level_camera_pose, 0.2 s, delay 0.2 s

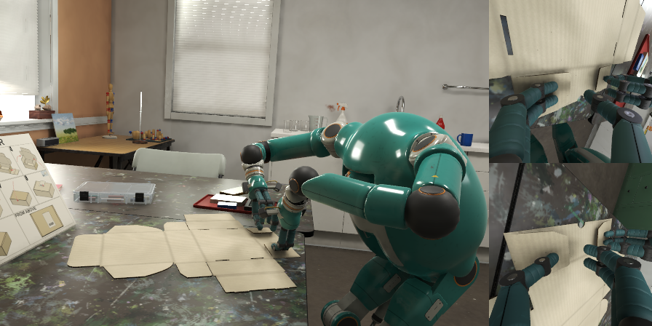R 77 359 1205, 18 79 -59, 23 -62 -75, 37, tips 0 -27 144, 12 28 146, -12 28 146. L 110 360 1086, -18 78 60, -23 -62 75, 39, tips 0 29 145, 12 -27 146, -12 -27 146. Base. Camera 1144, 1 15 99, 100 -6 0
R519590551518579441523438425037t500500500i500500500m500500500 L527590522482578560477438575039t500500500i500500500m500500500 B500500500

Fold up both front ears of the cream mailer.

R519587553518580443524441423041t500496502 L528587520483580557477440577040i500499500m500498500
